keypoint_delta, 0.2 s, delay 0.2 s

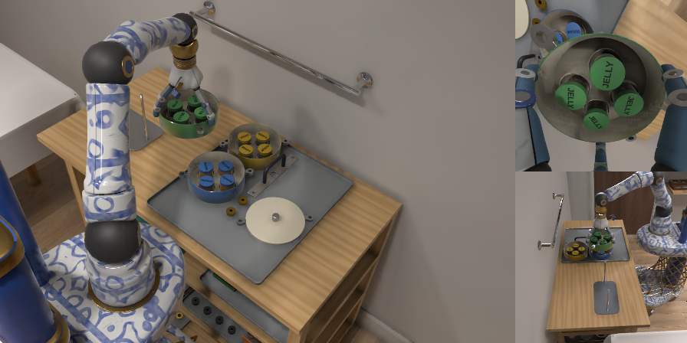R -147 899 1120, 1 100 0, -76 1 65, 142, tips 0 -91 140, 78 44 141, -79 44 141. Base. Camera 1121, 4 71 70, 100 -5 0

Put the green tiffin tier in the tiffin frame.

R420478516529501556468499449t500520507i476485509m525485509 B500500500
